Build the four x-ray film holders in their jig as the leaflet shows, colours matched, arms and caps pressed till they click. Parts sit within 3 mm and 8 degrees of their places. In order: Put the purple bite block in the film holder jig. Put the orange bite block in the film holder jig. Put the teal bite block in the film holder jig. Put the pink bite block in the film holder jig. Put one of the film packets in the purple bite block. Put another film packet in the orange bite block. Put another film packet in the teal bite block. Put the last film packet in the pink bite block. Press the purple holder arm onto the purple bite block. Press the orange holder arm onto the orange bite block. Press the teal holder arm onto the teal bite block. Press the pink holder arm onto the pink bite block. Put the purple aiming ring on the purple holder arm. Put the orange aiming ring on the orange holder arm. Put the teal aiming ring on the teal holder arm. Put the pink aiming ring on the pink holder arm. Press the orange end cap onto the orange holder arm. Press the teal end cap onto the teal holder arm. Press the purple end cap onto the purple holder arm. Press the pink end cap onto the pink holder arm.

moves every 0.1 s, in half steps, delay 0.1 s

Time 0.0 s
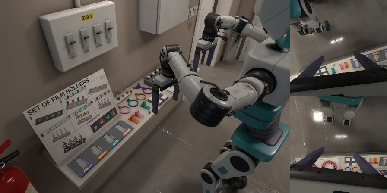C539 R585636481500600500427500432128e640588528 L529646413500600500427500432128e547580340

hold
B504500502
B515500508
B529500516
B543501524
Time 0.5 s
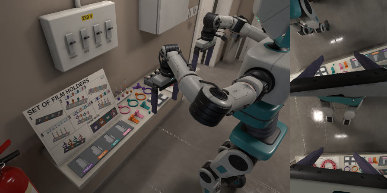C539 R579635484500600500429500430128e633588532 L526645414500600500429500430128e545580342

L497502502 B553502529
B558502532
B559501532
B557501531
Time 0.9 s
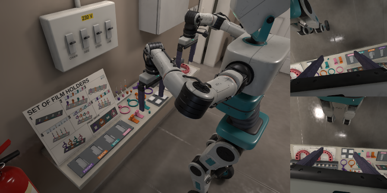C539 R556636494500600500435500424128e605588547 L509646420500600500435500424128e535580349

B551501528
B540501523
B527501515
L503498498 B513501507
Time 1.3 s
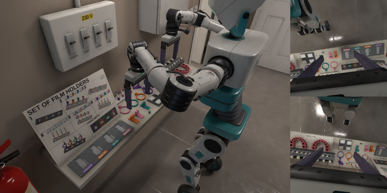C539 R537636500500600500441500419128e584588556 L496646422500600500441500419128e527580354

hold
hold
hold
hold
